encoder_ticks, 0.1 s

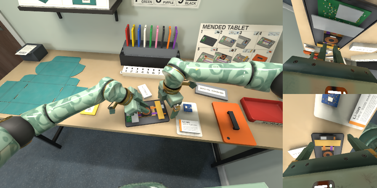R joints 85 36 -95 105 -133 97 113, 456 -144 56, 0 0 -100, -95 -30 0, 110. L joints 58 23 -72 97 -129 66 138, 456 -48 45, 5 -64 -76, 100 7 1, 22. Torso joints 306. Base. Head -4 52. Camera 154 -6 535, 62 -5 -78, -7 -100 0
3013,2456,967,3237,531,3148,3339,110,2713,2314,1233,3150,579,2800,3620,22,306,0,0,2048,1999,2634

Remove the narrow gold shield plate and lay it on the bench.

2986,2415,993,3207,505,3161,3472,110,2713,2313,1233,3149,579,2800,3620,22,306,0,0,2048,2001,2634
